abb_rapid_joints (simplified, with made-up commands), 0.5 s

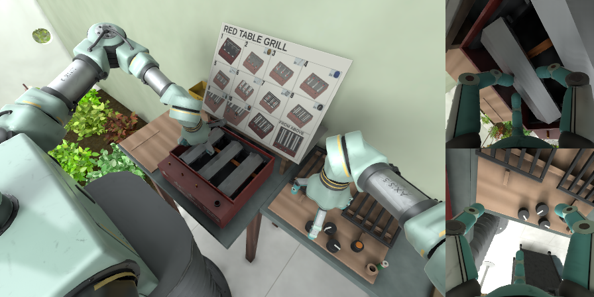R joints 103 49 -113 107 -112 89 -50, 479 -271 101, 0 0 -100, -18 -98 0, 127, tips 0 -72 146, 62 36 146, -62 36 147. L joints 101 28 -116 121 -136 96 -30, 461 156 79, 25 20 -95, -8 -97 -23, 44, tips 0 38 139, 17 -10 130, -24 -22 134. Torso joints 397. Base. Camera 147 -286 676, 44 47 -77, 67 -74 -7
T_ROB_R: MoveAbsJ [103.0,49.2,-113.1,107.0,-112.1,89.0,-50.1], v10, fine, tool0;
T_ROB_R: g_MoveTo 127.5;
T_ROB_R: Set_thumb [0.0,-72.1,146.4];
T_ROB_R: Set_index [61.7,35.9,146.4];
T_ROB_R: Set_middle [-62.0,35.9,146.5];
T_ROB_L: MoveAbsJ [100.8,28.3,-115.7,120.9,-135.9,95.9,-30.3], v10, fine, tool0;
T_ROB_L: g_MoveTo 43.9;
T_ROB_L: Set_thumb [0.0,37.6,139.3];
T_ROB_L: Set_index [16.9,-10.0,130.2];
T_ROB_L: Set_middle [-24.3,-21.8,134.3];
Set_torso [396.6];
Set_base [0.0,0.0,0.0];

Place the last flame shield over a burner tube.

T_ROB_R: g_MoveTo 127.7;
T_ROB_R: Set_thumb [0.0,-71.6,146.2];
T_ROB_R: Set_index [62.1,36.0,146.3];
T_ROB_R: Set_middle [-62.4,36.1,146.4];
T_ROB_L: MoveAbsJ [99.4,28.0,-116.4,120.5,-137.2,95.3,-29.5], v30, fine, tool0;
T_ROB_L: g_MoveTo 28.9;
T_ROB_L: Set_thumb [0.0,26.6,135.5];
T_ROB_L: Set_index [17.1,-10.0,130.3];
T_ROB_L: Set_middle [-15.3,-7.0,126.4];
